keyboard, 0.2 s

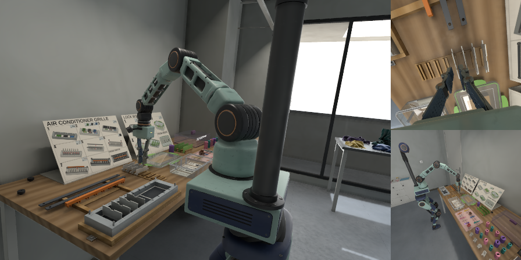R -246 371 1084, 0 100 0, -88 0 48, 17. Base. Camera 1211, 1 17 98, 100 -8 0

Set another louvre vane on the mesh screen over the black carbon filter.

> f1
